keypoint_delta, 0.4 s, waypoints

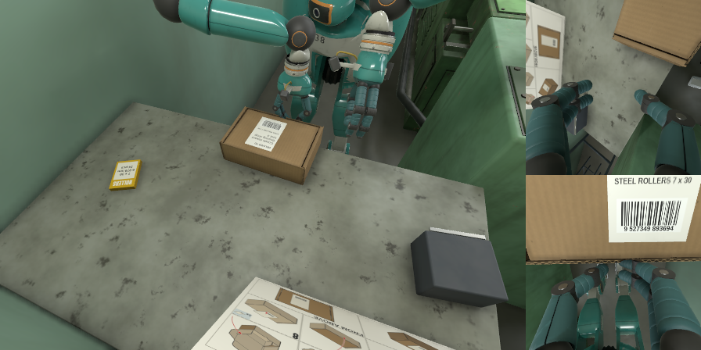R 56 529 574, -5 99 -12, -93 0 38, 13, tips 0 -16 146, 12 15 146, -12 15 147. L 176 411 422, -18 88 -44, 7 46 89, 59, tips 0 39 145, 12 -37 147, -12 -37 147. Base. Camera 1378, -4 81 58, 100 5 0

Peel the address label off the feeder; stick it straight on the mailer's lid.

R487501469499501499499501499t500500500i500500500m500500501 L500500500500503504499499496t500500500i500500500m500500500 B500500500
